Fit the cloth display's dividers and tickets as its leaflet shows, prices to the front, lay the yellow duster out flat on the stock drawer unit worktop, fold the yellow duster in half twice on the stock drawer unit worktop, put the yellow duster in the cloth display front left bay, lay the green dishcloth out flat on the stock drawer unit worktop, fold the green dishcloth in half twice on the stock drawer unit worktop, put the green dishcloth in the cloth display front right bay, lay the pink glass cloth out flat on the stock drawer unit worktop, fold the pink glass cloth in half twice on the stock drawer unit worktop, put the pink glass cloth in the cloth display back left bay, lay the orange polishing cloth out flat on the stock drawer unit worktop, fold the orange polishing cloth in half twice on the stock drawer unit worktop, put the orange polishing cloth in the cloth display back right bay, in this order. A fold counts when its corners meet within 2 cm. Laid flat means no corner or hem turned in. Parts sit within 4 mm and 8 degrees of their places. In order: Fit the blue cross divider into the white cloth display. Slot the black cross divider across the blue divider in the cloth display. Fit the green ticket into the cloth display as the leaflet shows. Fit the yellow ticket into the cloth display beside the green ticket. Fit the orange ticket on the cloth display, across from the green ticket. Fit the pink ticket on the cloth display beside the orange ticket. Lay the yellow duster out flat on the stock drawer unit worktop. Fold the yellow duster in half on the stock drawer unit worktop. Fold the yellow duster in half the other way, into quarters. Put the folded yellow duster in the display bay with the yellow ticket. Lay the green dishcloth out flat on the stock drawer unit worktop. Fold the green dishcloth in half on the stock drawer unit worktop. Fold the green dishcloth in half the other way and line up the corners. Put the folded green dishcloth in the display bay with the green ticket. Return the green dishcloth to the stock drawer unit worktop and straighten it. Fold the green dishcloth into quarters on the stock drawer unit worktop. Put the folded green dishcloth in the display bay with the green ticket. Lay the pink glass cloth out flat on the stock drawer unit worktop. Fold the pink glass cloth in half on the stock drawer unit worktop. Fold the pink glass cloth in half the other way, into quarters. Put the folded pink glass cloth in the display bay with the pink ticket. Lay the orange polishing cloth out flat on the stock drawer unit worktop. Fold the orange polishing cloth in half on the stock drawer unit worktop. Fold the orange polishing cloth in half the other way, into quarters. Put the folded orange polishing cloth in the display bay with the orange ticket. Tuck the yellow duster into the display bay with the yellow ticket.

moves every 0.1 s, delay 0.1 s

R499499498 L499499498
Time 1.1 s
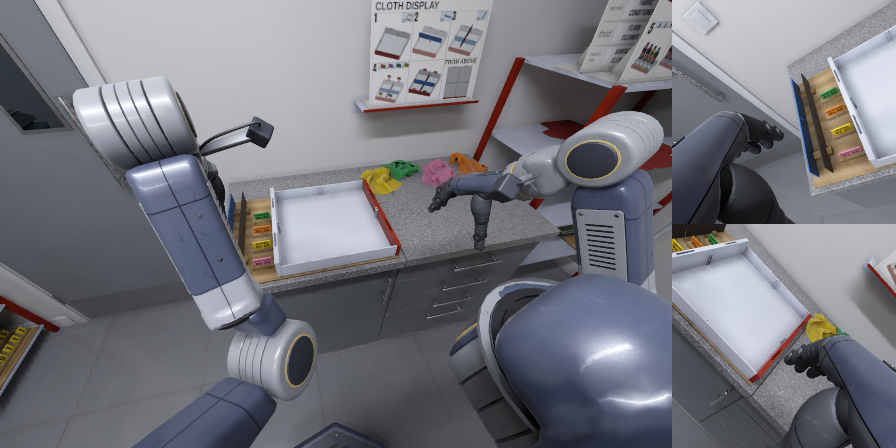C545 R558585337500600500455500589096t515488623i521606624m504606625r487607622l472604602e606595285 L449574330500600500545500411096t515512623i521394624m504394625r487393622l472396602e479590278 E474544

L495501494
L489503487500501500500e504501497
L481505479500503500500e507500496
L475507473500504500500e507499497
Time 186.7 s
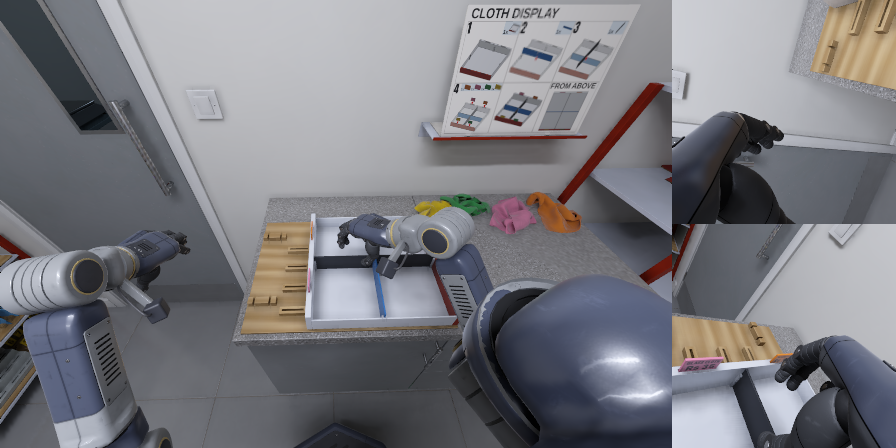C545 R511614343481597517429474566050t515515625i524579626m507579625r490540566l479539559e576627279 L408609326453586522463503407096t515512623i521394624m504394625r487393622l472396602e428626248 E474544

L490474498509502505500e466490491
L489465498512501500500e463486490
L490462495513500497500e463483488
L491463492513500495500e464482484
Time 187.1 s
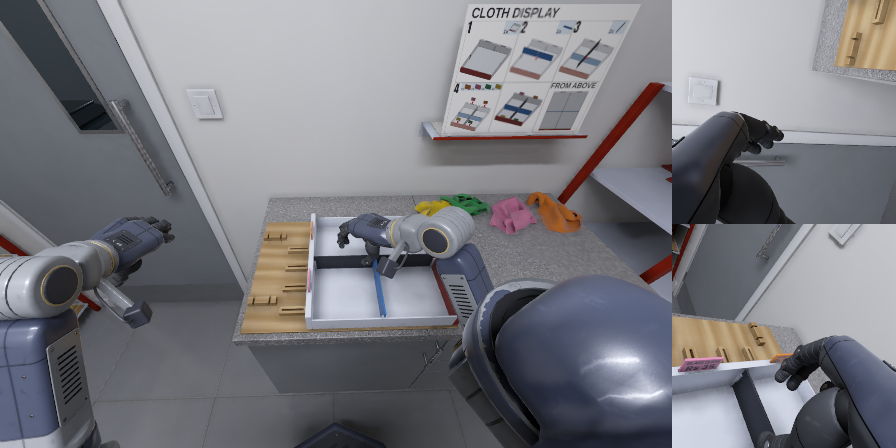C545 R511614343481597517429474566050t515515625i524579626m507579625r490540566l479539559e577627279 L403595325449578535461515409096t515512623i521394624m504394625r487393622l472396602e410620242 E474544

L494466488512501494500e465482481
L496471486509501494500e467481477
L498477484507501494500e469480474
L500482482505501493500e473480471
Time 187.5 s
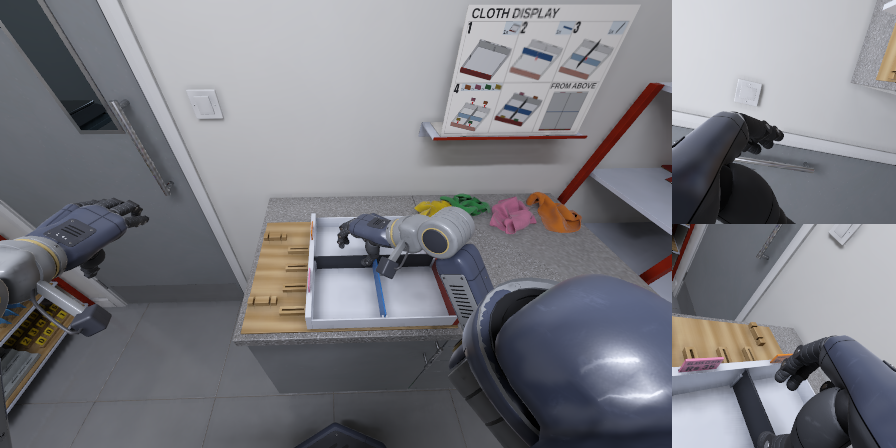C545 R511614343481597517429474566050t515515625i524579626m507579625r490540566l479539559e577627280 L402582321456576547462532413096t515512623i521394624m504394625r487393622l472396602e395612232 E474544

L502488480503501493500e476480469
L503492479501501493500e479480467
L504497479499501492500e482480466
L505501479498500491500e486480465
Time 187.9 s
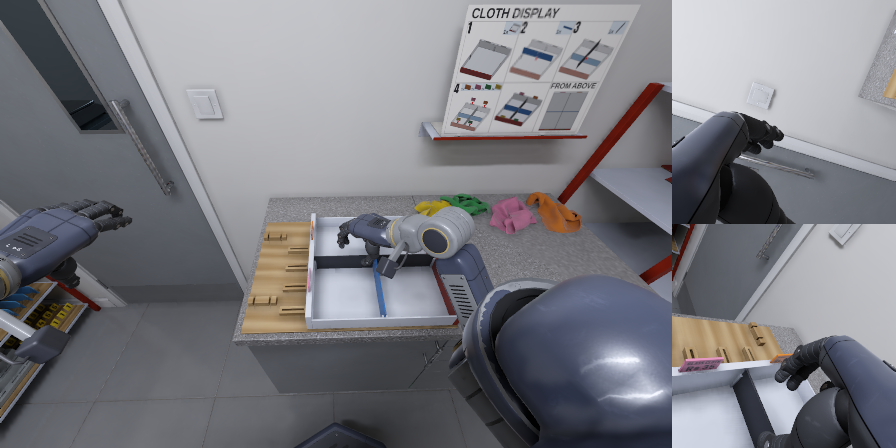C545 R511614343481597517429474566050t515515625i524579626m507579625r490540566l479539559e577627280 L403578312465579549465538414096t515512623i521394624m504394625r487393622l472396602e386603218 E474544

L505506479497499491500e490481465
L505511479495498490500e493481465
L506517479493496489500e495481466
L506522480492494488500e498483467
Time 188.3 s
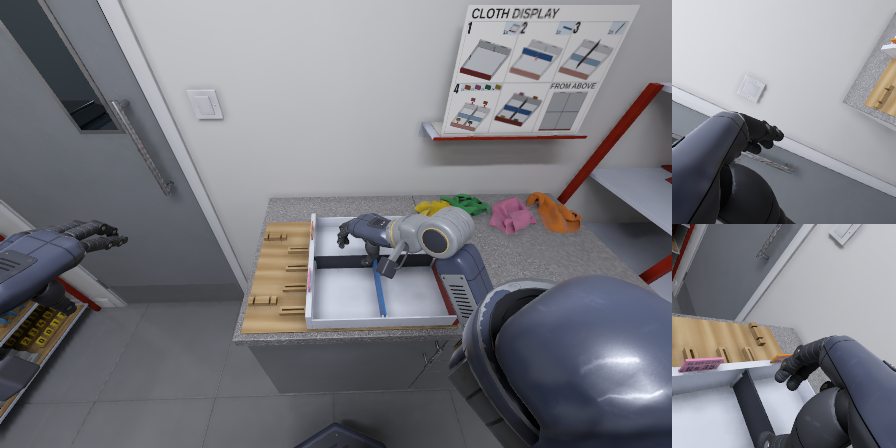C545 R511614343481597517429474566050t515515625i524579626m507579625r490540566l479539559e577627280 L406584303476587542474536411096t515512623i521394624m504394625r487393622l472396602e383595202 E474544

L505525481492492488500e501486471
L504526484492492489500e502489476
L504526486493492490500e502491481
L503525488494492491500e502493484
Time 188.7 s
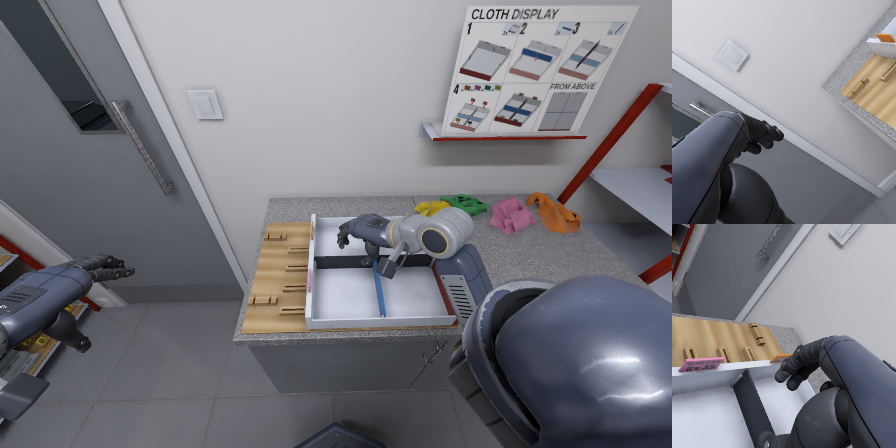C545 R511614343481597517429474566050t515515625i524579626m507579625r490540566l479539559e576627280 L408594296486594531488530405096t515512623i521394624m504394625r487393622l472396602e384590193 E474544

L503523490494492493500e502494488
L504521490495493494500e503495491
L504519491496493494500e503497491
L504517492496494495500e502497494
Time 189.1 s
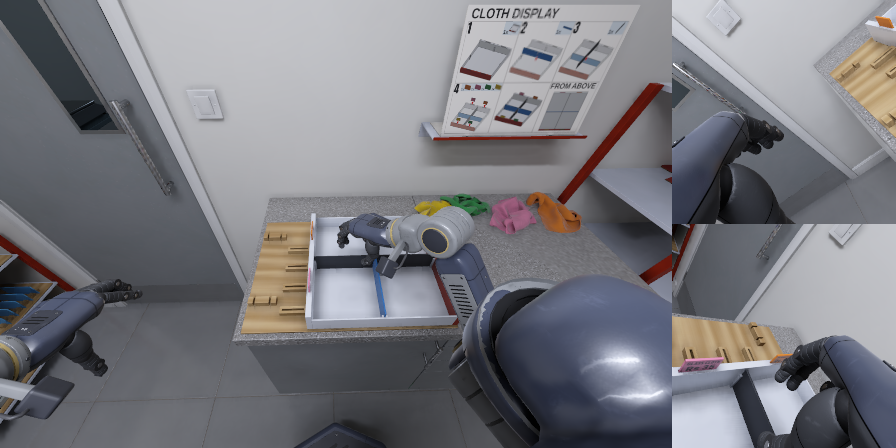C545 R511613343481597517429474566050t515515625i524579626m507579625r490540566l479539559e577626280 L410604292494597522503523403096t515512623i521394624m504394625r487393622l472396602e385588187 E474544

L504515492496495496500e501497495
L504514493497496496500e501498495
L503512494497496497500e501498496
L503510494498496497500e501498497
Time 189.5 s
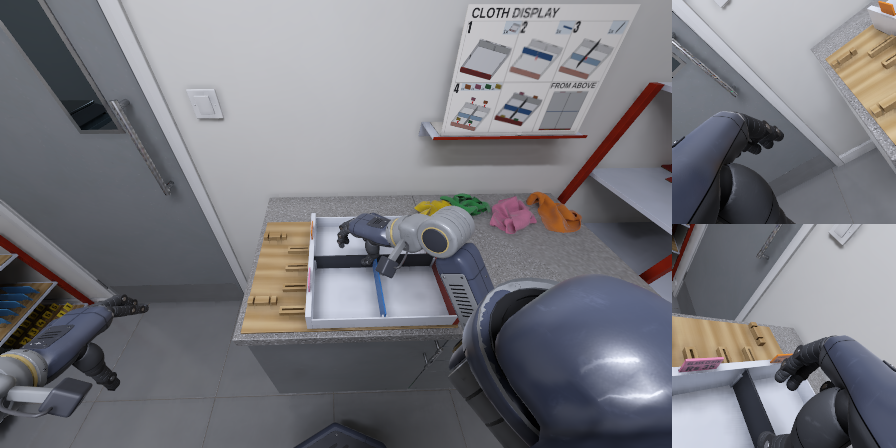C545 R511614343481597517429474566050t515515625i524579626m507579625r490540566l479539559e577627280 L411612288499599516513516402096t515512623i521394624m504394625r487393622l472396602e386587184 E474544

L503508495498497497500e501499497
L503506495498498498500e501499498
L502505496499498499500e501499499
L502504497e500500499
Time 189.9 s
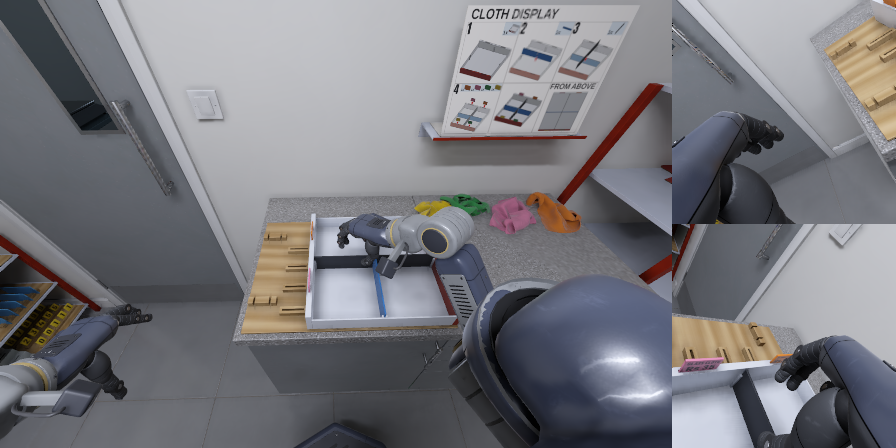C545 R511614343481597517429474566050t515515625i524579626m507579625r490540566l479539559e577627280 L412615287502599514517514402096t515512623i521394624m504394625r487393622l472396602e386586183 E474544

L502502498500499499500e500499500
L501500499e500499501
Le500500501
hold
hold
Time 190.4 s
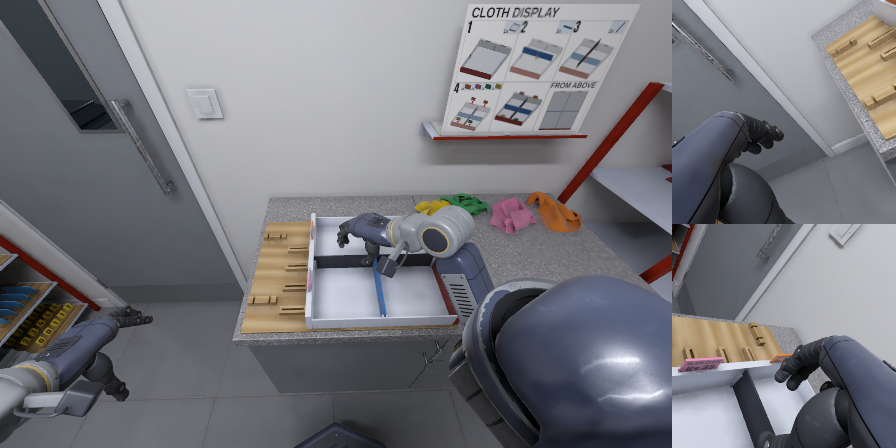C545 R511613343481597517429474566050t515515625i524579626m507579625r490540566l479539559e577626281 L413615286503599514518513403096t515512623i521394624m504394625r487393622l472396602e387586182 E474544

hold
hold
hold
L502499500
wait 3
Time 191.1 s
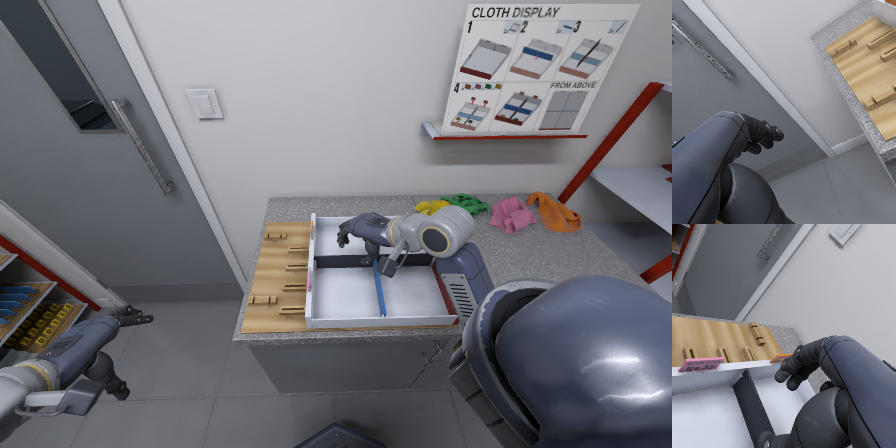C545 R511613343481597517429474566050t515515625i524579626m507579625r490540566l479539559e577626281 L413615287503599514518513403096t515512623i521394624m504394625r487393622l472396602e386586183 E474544

B500497499
B498491496
B497484493
B496476489
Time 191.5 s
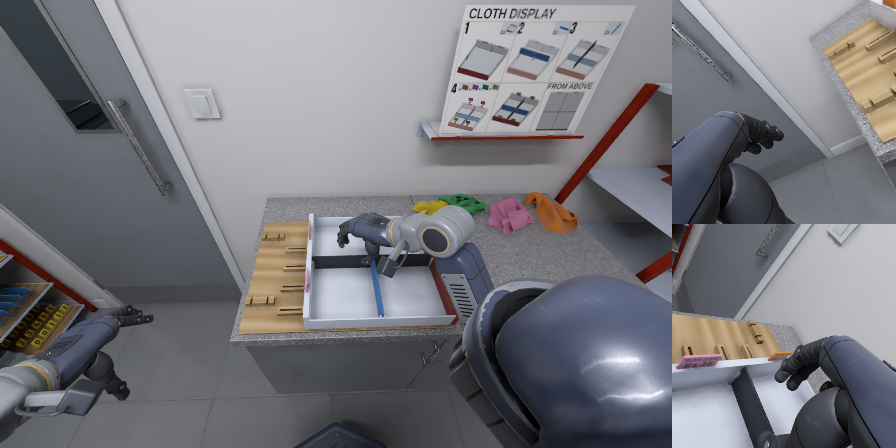C545 R511613343481597517429475566050t515515625i524579626m507579625r490540566l479539559e579626281 L413616287503599514518513403096t515512623i521394624m504394625r487393622l472396602e388586183 E474544

B494469486
B492462483
L502499499 B491456481
B491451478
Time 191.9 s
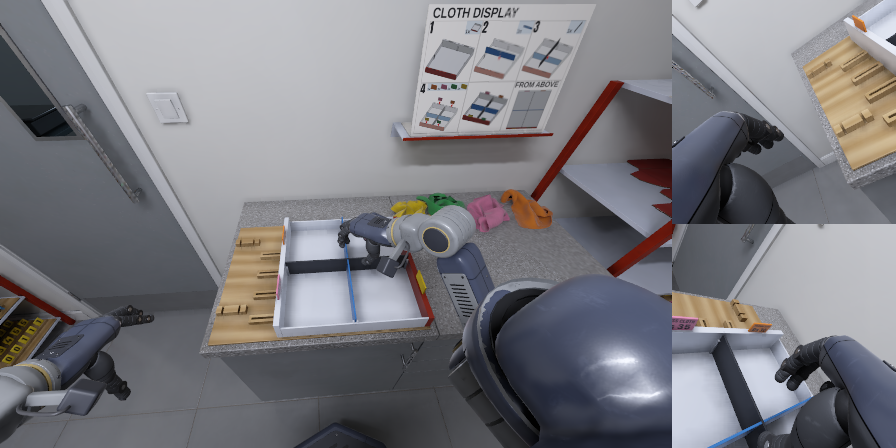C545 R511613343481597517429475566050t515515625i524580626m507579625r490540566l479539559e575626280 L413615287503599514518513403096t515512623i521394624m504394625r487393622l472396602e385586181 E474544

B489446476
B488442474
B487438472
B487435470
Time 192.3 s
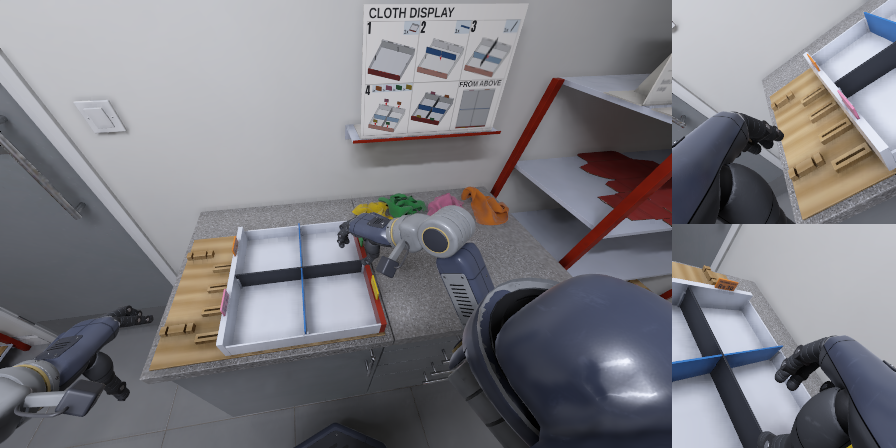C545 R511613343481597517429475566050t515515625i524580626m507579625r490540566l479539559e578626280 L413615286503599514518513403096t515512623i521394624m504394625r487393622l472396602e387586182 E474544

B486433469
B486432469
B486431469
B486431469
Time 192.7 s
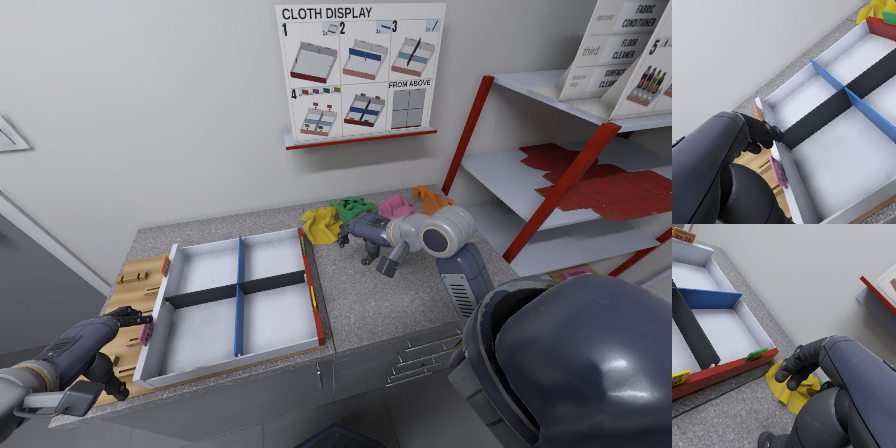C545 R511613343481597517429474566050t515515625i524580626m507579625r490540566l479539559e577626280 L413615286503599514518513403096t515512623i521394624m504394625r487393622l472396602e387586182 E474544

B486432470
B486433470
B487436471
B488440473
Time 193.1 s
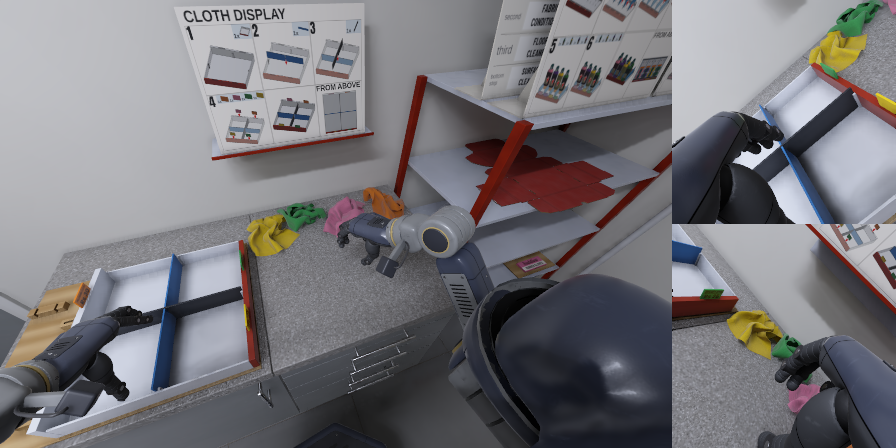C545 R511613343481597517429474566050t515515625i524579626m507579625r490540566l479539559e573626280 L413615286503599514518513403096t515512623i521394624m504394625r487393622l472396602e383586180 E474544

B488444475
L498500498500500500500 B489449477
L499500498 B491454479
B493460482
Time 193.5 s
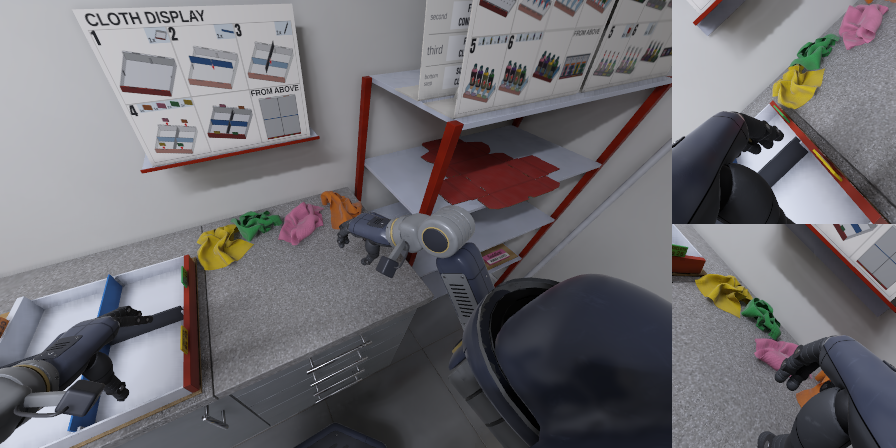C545 R511613343480597517429474566050t515515625i524579626m507579625r490540566l479539559e576626280 L412615286502599514518513403096t515512623i521394624m504394625r487393622l472396602e386586182 E474544

B494466485
B495473488
B496480491
B497487494
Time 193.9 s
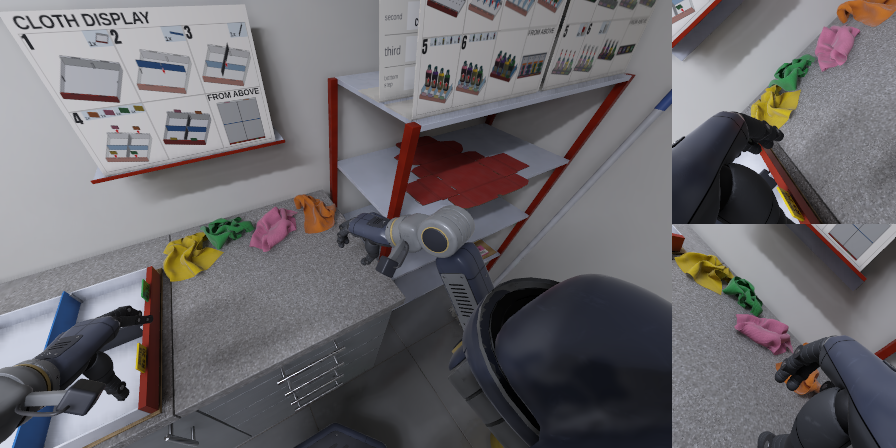C545 R510613343480597517429474566050t515515625i524579626m507579625r490540566l479539559e576626280 L412615286502599514518513402096t515512623i521394624m504394625r487393622l472396602e385586182 E474544

hold
hold
hold
hold
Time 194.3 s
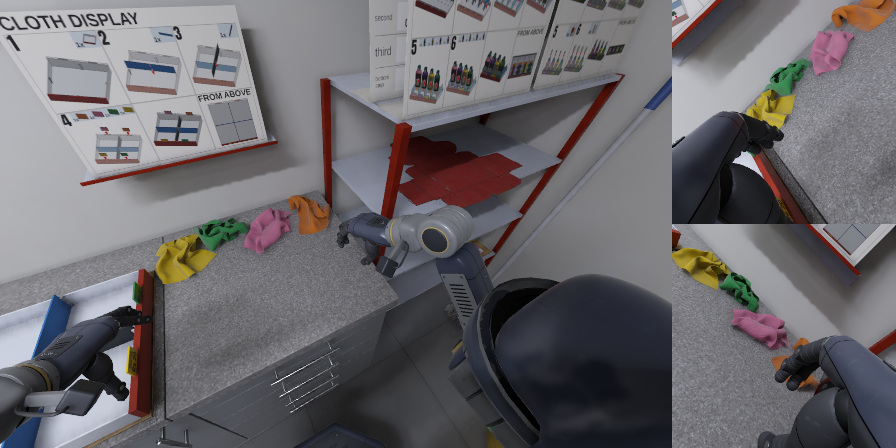C545 R511613343481597517429474566050t515515625i524580626m507579625r490540566l479539559e577626281 L413615287502599514518513403096t515512623i521394624m504394625r487393622l472396602e386586183 E474544

hold
hold
hold
hold
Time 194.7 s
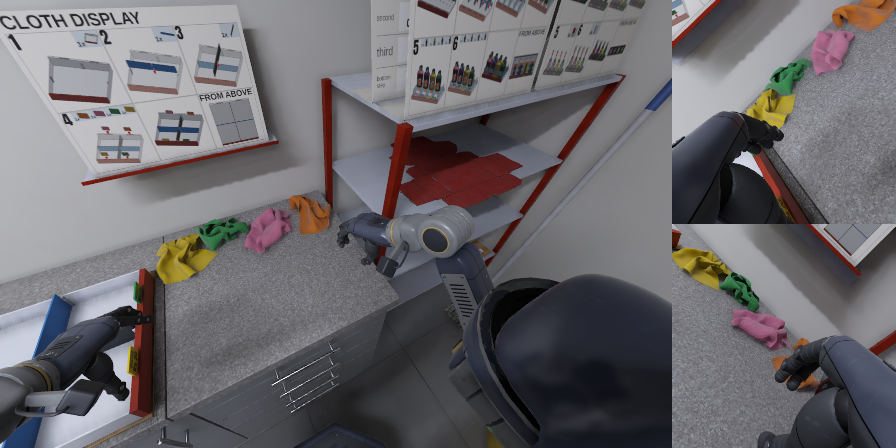C545 R511613343481597517429474566050t515515625i524579626m507579625r490540566l479539559e577626280 L413615286502599514518513403096t515512623i521394624m504394625r487393622l472396602e386586183 E474544

hold
E507502
E529509
E559517
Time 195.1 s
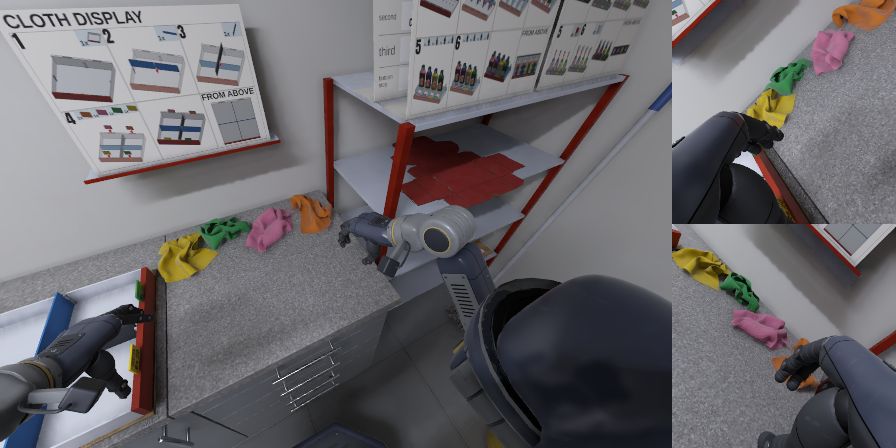C545 R515613343481597517431474568050t515515625i524580626m507579625r490540566l479539559e579626278 L415615290503599514514513402096t515512623i521394624m504394625r487393622l472396602e385586187 E476545

E583524
E590526
E574522
hold
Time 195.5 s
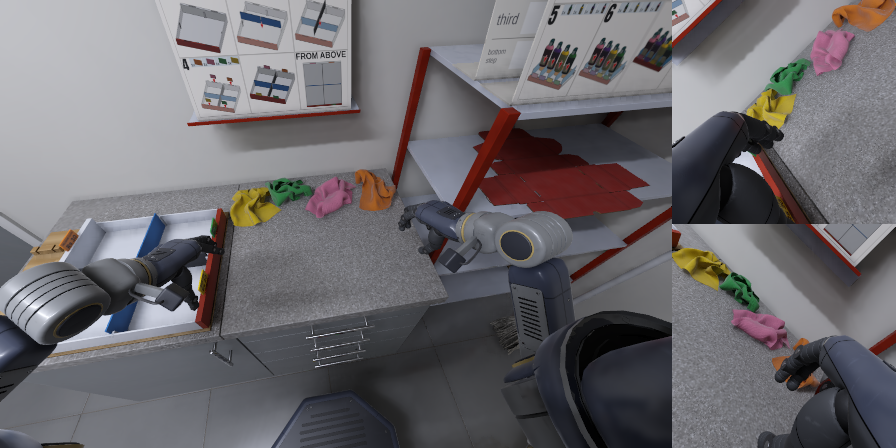C551 R553611332489597523459474588050t515515625i524580626m507579625r490540566l479539559e591624249 L441613317508599512479513403096t515512623i521394624m504394625r487393622l472396602e377584231 E496551

hold
hold
hold
hold
hold
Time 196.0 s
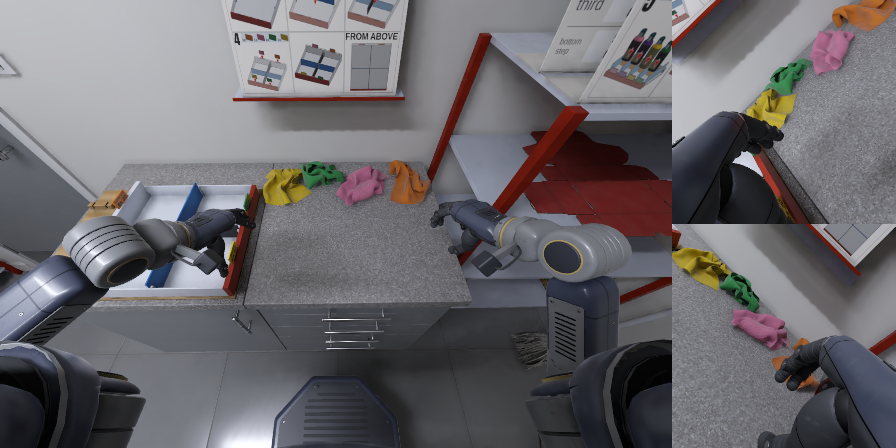C552 R560610329490597524466474590050t515515625i524580626m507579625r490540566l479539559e592624243 L447613321508599511473513405096t515512623i521394624m504394625r487393622l472396602e377583240 E500552

hold
B501503500
B505512500
B510526500
B516540500
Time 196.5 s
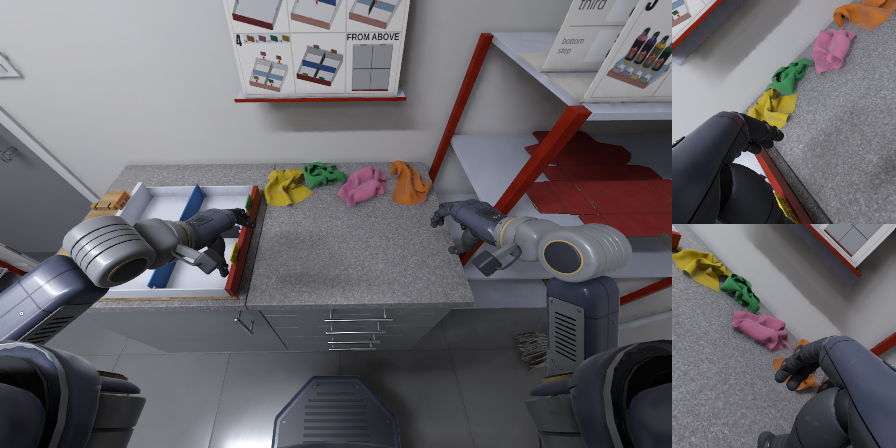C552 R559611329489597524466474590050t515515625i524579626m507579625r490540566l479539559e589624244 L446612322508599512473513405096t515512623i521394624m504394625r487393622l472396602e375583241 E500552

B519548500
B519548501
B516542501
B512532500
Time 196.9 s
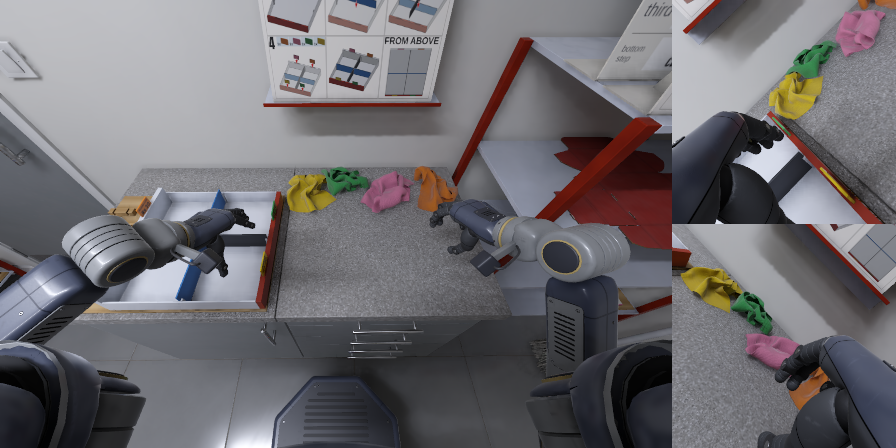C552 R560610328491597523465475590050t515515625i524580626m507579625r490540566l479539559e596624242 L447613321509599511473513405096t515512623i521394624m504394625r487393622l472396602e382583238 E500552

B507517499
hold
hold
hold
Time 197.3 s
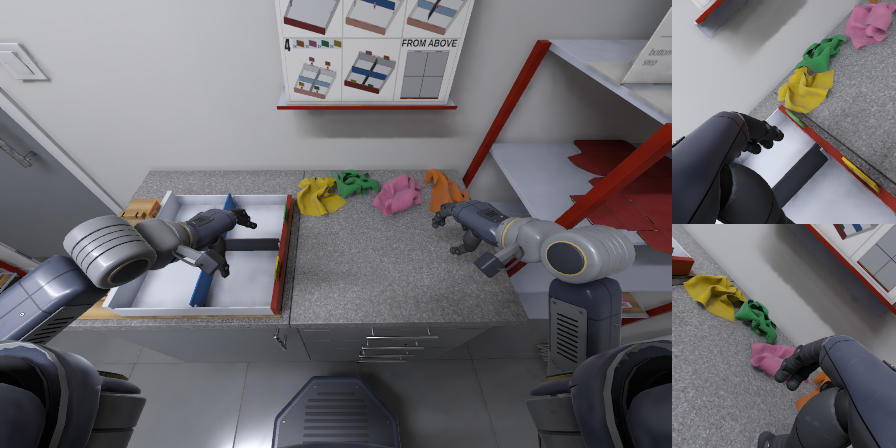C552 R561610328490597524466474590050t515515625i524580626m507579625r490540566l479539559e592624243 L448613321508599511473513405096t515512623i521394624m504394625r487393622l472396602e377583241 E500552

hold
hold
hold
hold
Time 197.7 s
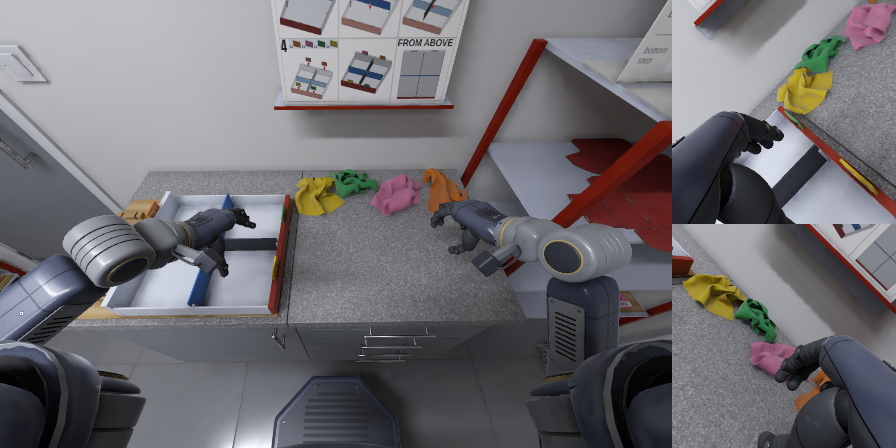C552 R560610329490597524466475590050t515515625i524580626m507579625r490540566l479539559e592624243 L447613322509599511473513405096t515512623i521394624m504394625r487393622l472396602e378583240 E500552

hold
R500500500i500499500
R492503507499501500500
R483506515t500501500m500499500
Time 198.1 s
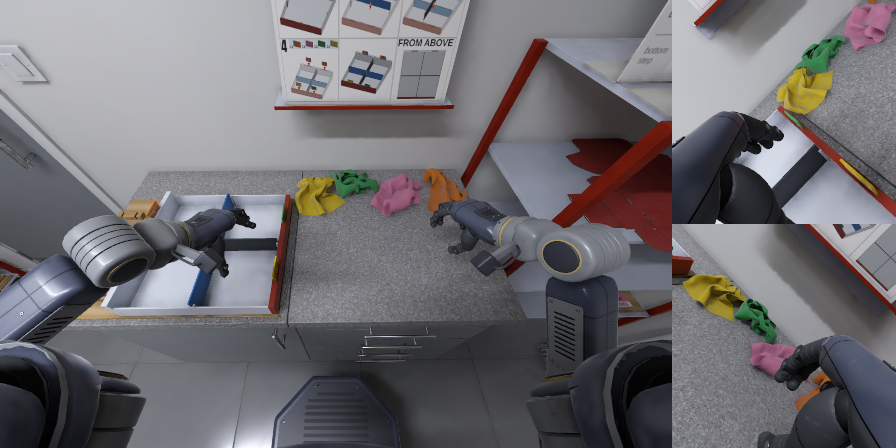C552 R558611330490597523466475591050t515515625i524579626m507579625r490540566l479539559e592623245 L447613322508599511473513405096t515512623i521394624m504394625r487393622l472396602e377583240 E500552

R475508523498502499500
R470510528497503499500i500499500
R467511531497503499500t500505499i500496499m500498499
R467511532498503499500t500502500i500497500m500498500
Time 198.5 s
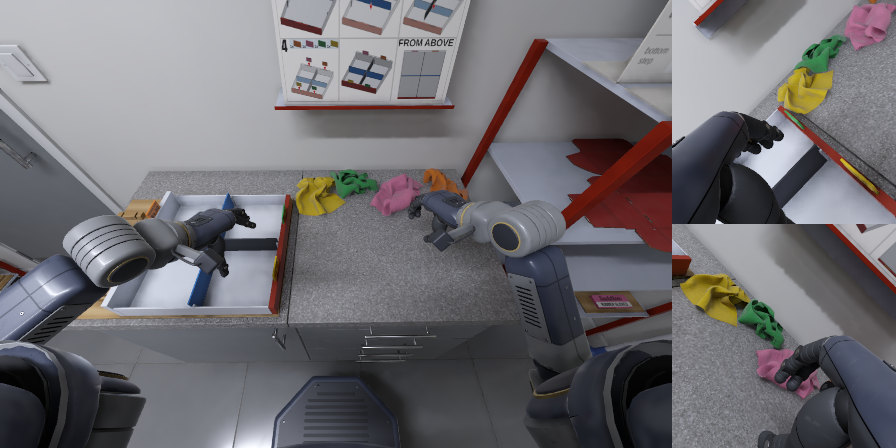C552 R548615340492598519468479593048t515516625i524578626m507578625r490540566l479539559e594621255 L447613322508599511473513405096t515512623i521394624m504394625r487393622l472396602e377583240 E500552

R467511532498503499500t500507499i500496499m500497499
R467510532497503499500t500500501i500499500m500498500e493486543
R466510532497503499500t500504500i500497500e490485542
R466511532498503499500t500499500i500500501m500499501e485486539
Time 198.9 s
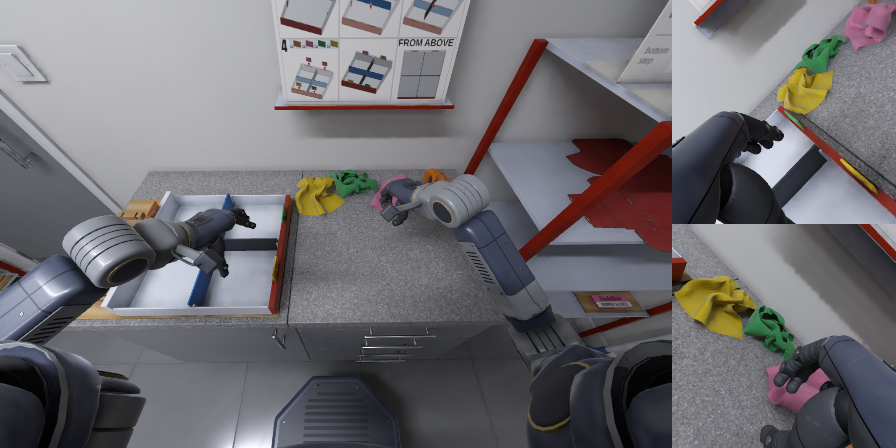C552 R533620354495599514472485595040t515520624i524574625m506575625r490540566l479539559e592616274 L447613321508599511473513405096t515512623i521394624m504394625r487393622l472396602e377583240 E500552

R466511532498503499500e481486537
R467511533498503500500t500499500i500500499m500498500e477485535
R467512533498503500500i500499499e475485533
R468513532497503499500m500499500e472484531
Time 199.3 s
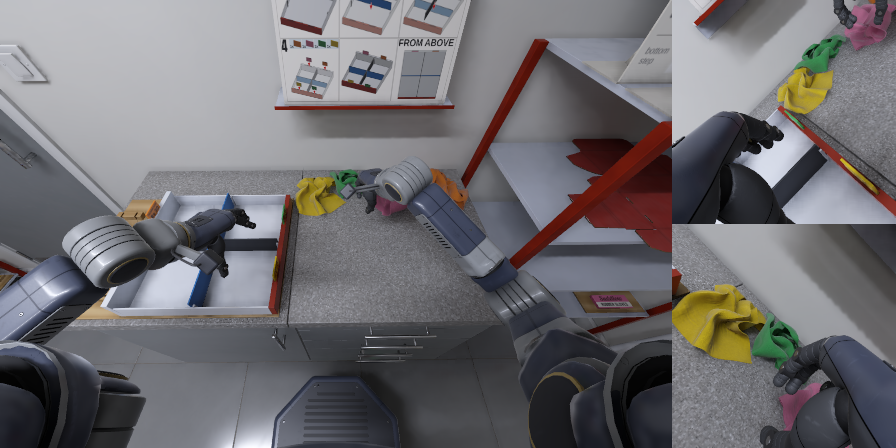C552 R518625368497599510476489596039t515520624i524573625m506574625r490540566l479539559e584609290 L447613321508599511473513405096t515512623i521394624m504394625r487393622l472396602e377583240 E500552

R473517533497503499500e471484526
R478521534497503500500e472485522
R481524535496502500500
R482524533496502500500
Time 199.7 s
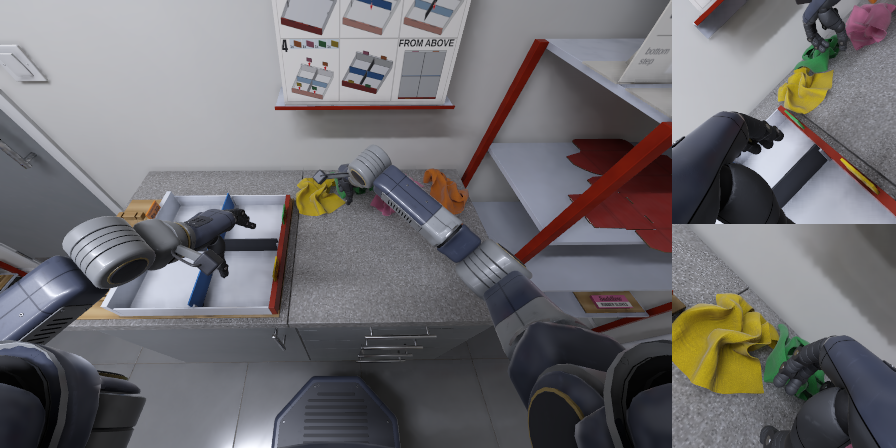C552 R505635385499600503480497598038t515520624i524573625m506574625r490540566l479539559e568600305 L447613321508599511473513405096t515512623i521394624m504394625r487393622l472396602e378583240 E500552

R485519526498502500500
R490513518499501500500
R496507509
hold
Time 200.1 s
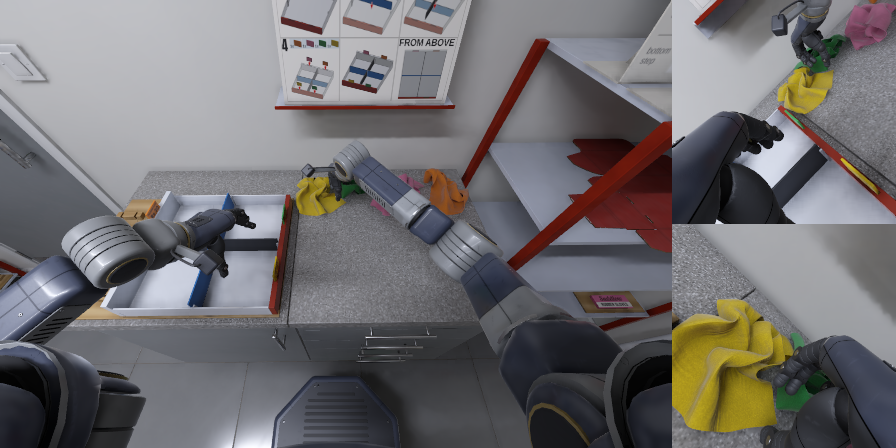C552 R500642393500600500481500598038t515520624i524573625m506574625r490540566l479539559e558596309 L447613321508599511473513405096t515512623i521394624m504394625r487393622l472396602e378583239 E500552

hold
R502499499
hold
hold
hold
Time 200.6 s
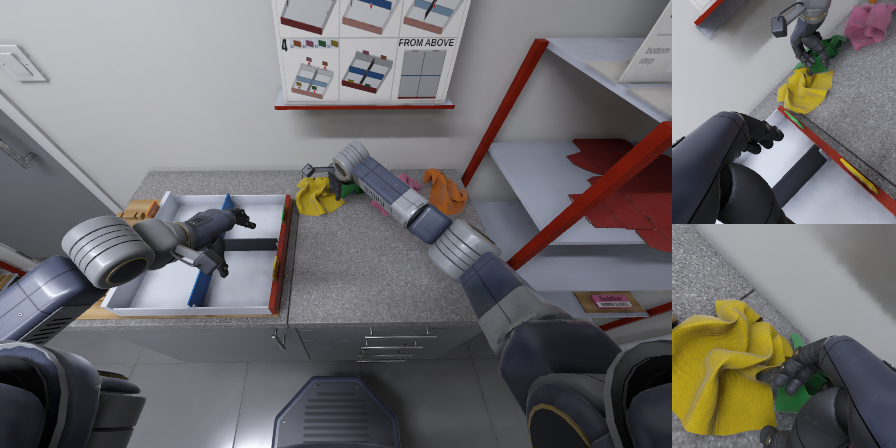C552 R500642394500600500481500598038t515520624i524573625m506574625r490540566l479539559e558596309 L447613321508599511473513405096t515512623i521394624m504394625r487393622l472396602e378583240 E500552

R502499500
hold
hold
hold
R502504500500502500500t500503500m500498500
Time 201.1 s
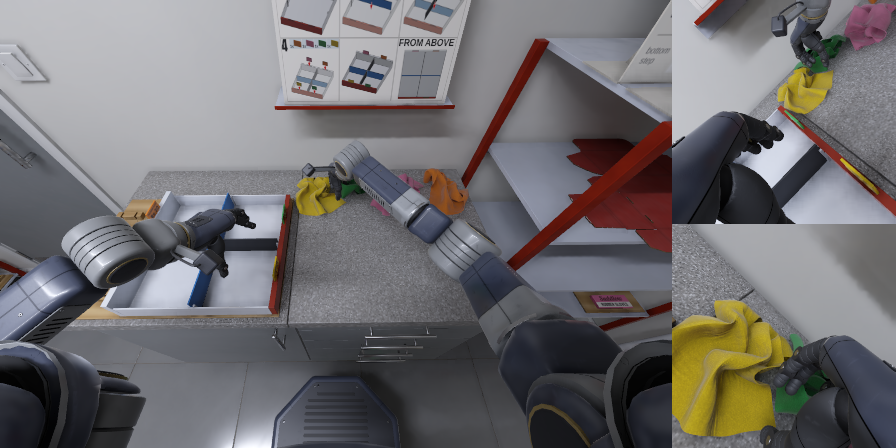C552 R500642394500600500481500598038t515520624i524573625m506574625r490540566l479539559e558596309 L447613321508599511473513405096t515512623i521394624m504394625r487393622l472396602e378583240 E500552

R502508501500503500500t500508499i500497500m500496499r500500499l500500499
R501513502500505500500t500503499i500499500m500498499r500500501l500499500
R501515503500506500500t501509499i500495500m500495499r500500498l500500498
R502517503500505500500t500497501i500499501m500500501r500500501l500500501
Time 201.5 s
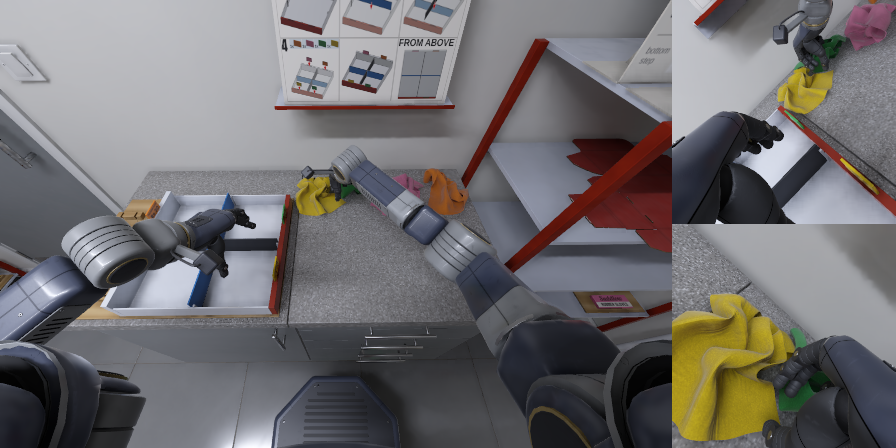C552 R500647395500600500488500599029t515526623i524571625m506570624r490540565l478539559e555596309 L447613321508599511473513405096t515512623i521394624m504394625r487393622l472396602e378583240 E500552

R501517501500504500500m500501501
R501513500i500501500
R501508499
R502504499
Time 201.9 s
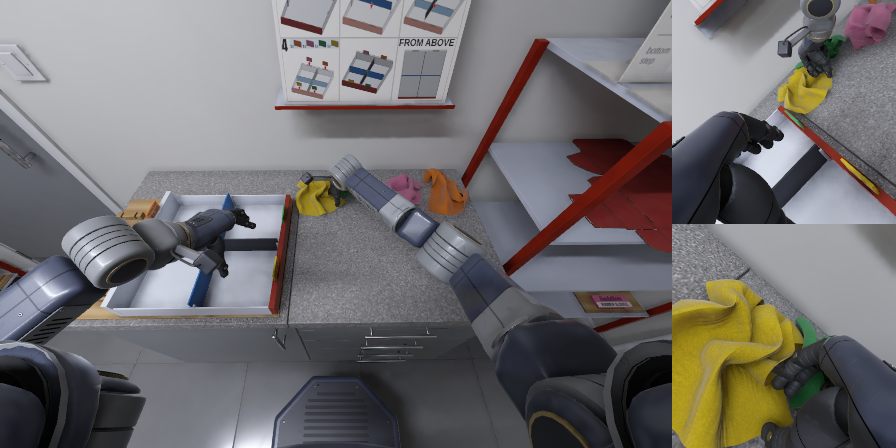C552 R500653396500600500492500600033t515523625i524570625m506571625r490540566l478539560e553597308 L447613321508599511473513405096t515512623i521394624m504394625r487393622l472396602e378583240 E500552

hold
hold
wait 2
R501501499
R501502499
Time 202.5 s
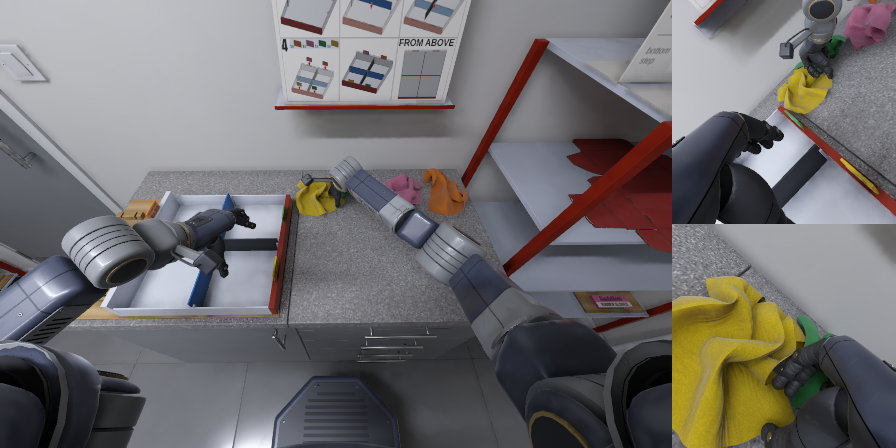C552 R500654396500600500492500600033t515523625i524570625m506571625r490540566l478539560e553597308 L447613321508599511473513405096t515512623i521394624m504394625r487393622l472396602e378583240 E500552

R500503498
R500503498t500505499i500499500m500499500
R501503499t501512497i500495499m500495498r500500498l501500498
Rt500505500i500496500m500495500r500499500l501500500
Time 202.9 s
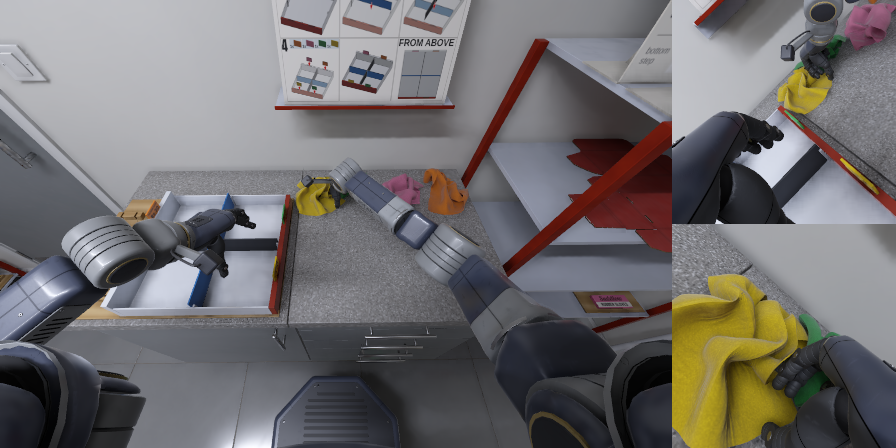C552 R500655396500600500492500600027t515527624i524569625m506569625r490540566l479539559e552598308 L447613321508599511473513405096t515512623i521394624m504394625r487393622l472396602e378583240 E500552

R501503498t501509498i500496499m500496499r500500499l500500499
R502503498t502520494i499490498m499490497r500501498l500500498
R502504498t503531487i498484495m499485494r500500497
Rt502521491i498488497m499489496r500500497l501501497
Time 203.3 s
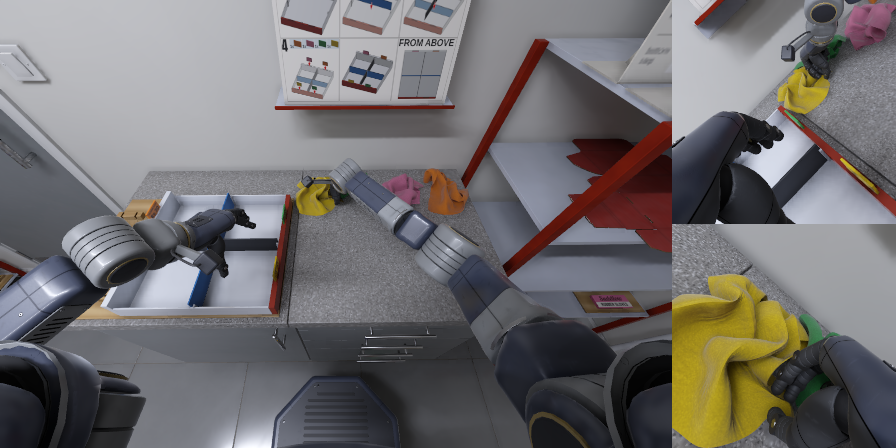C552 R500655396500600501492499600000t517545619i523559623m506559622r490541563l479539557e552598308 L447613321508599511473513405096t515512623i521394624m504394625r487393622l472396602e378583240 E500552

Rt498482506i501507503m501507504r500500502l500500502
Rt499493503i501503502m501502502l500500502
R502504498t500503500i500498500m500496500r500501500l499500500
Rt502520492i499491497m499489496r500500497l500500497
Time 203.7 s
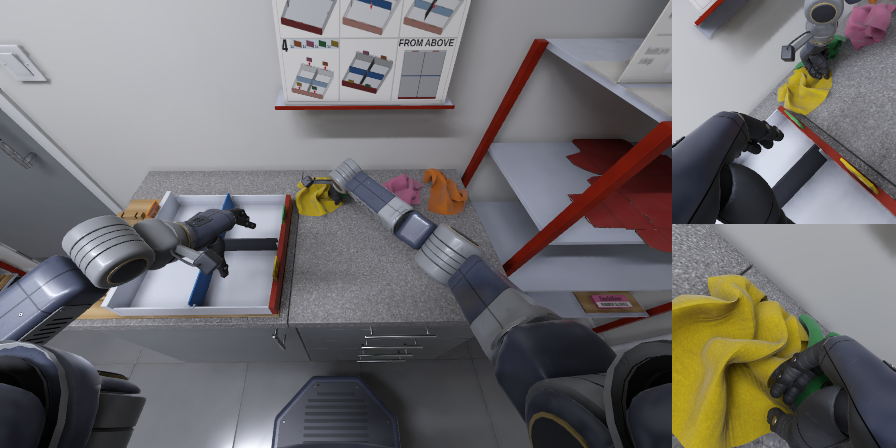C552 R500655397499600501491499600006t516539622i523560624m506560624r490541565l478539558e552598308 L447613321508599511473513405096t515512623i521394624m504394625r487393622l472396602e378583240 E500552

Rt502520492i499490497m499489496r500500497
Rt503524488i498488496m500487494r500500497l501501498
R502503497t503525486i498487495r500500497l501501498
Rt503527486i498486495m499486493l501501498
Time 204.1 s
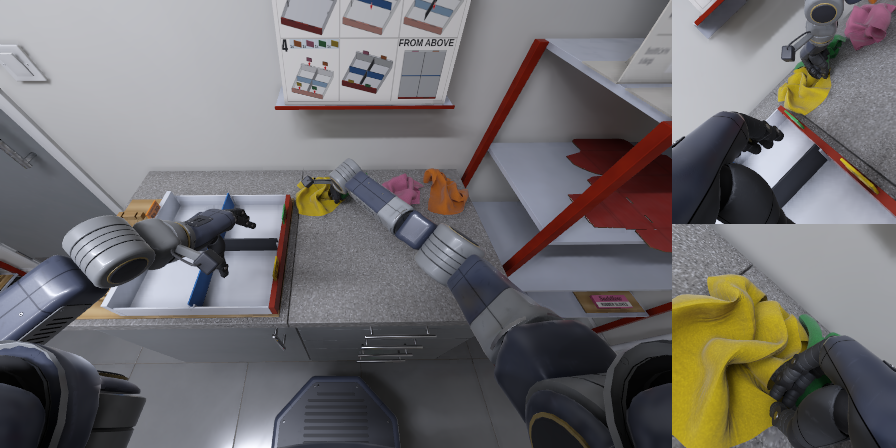C552 R500655397499600501491499600000t516543621i522558624m507558624r490541560l479540555e552598308 L447613321508599511473513405096t515512623i521394624m504394625r487393622l472396602e378583240 E500552

Rt503527485m498485493r500501497l500501498
R502504498i498485494l500500498
Rt503528485m499484492r500501498l500500498
Ri498485494r500501498l500501498
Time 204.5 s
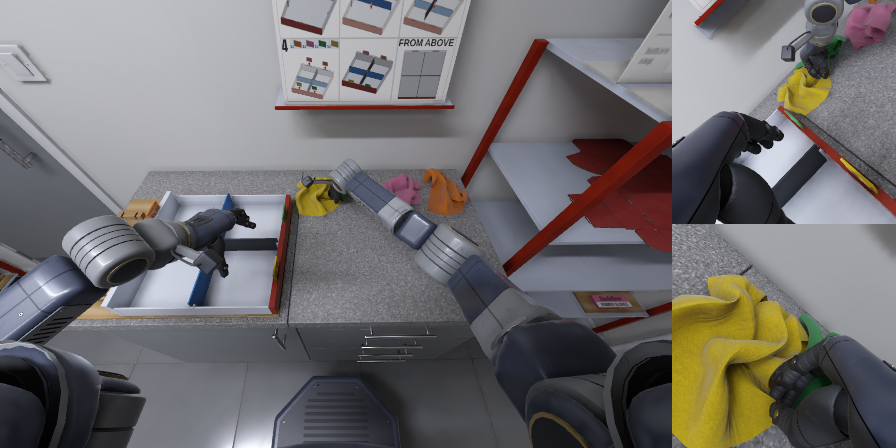C552 R500655397499600501491499600000t517543622i522557624m508557624r490542558l479541552e552598308 L447613321508599511473513405096t515512623i521394624m504394625r487393622l472396602e378583240 E500552

hold
Rt503529484i498484493r499501499
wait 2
R502502497
R502499496
